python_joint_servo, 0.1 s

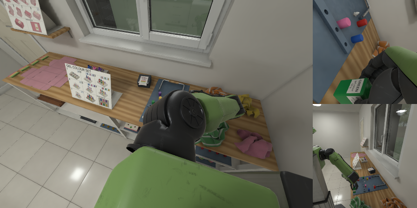R joints -58 38 131 -113 107, -7 -379 858, -55 2 -83, -5 -100 1, 29, tips 15 25 124, 24 69 125, 6 70 125, -10 43 56. Torso joints 781. Base. Head -72 56. Camera 72 -68 1524, 17 -53 -83, -95 -31 0
arm.servo_j([-1.012, 0.664, 2.292, -1.976, 1.867])
arm.gripper.move(0.029)
arm.move_thumb(0.015, 0.025, 0.124)
arm.move_index(0.024, 0.069, 0.125)
arm.move_middle(0.006, 0.070, 0.125)
arm.move_ring(-0.010, 0.043, 0.056)
torso.move(0.781)
base.move(0.000, 0.000, 0.000)
head.move(-1.257, 0.977)

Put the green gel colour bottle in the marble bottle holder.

arm.servo_j([-1.010, 0.661, 2.292, -1.977, 1.864])
arm.gripper.move(0.014)
arm.move_thumb(0.016, 0.042, 0.120)
arm.move_index(0.023, 0.060, 0.123)
arm.move_middle(0.006, 0.062, 0.123)
arm.move_ring(-0.010, 0.042, 0.056)
torso.move(0.786)
base.move(0.000, 0.000, 0.001)
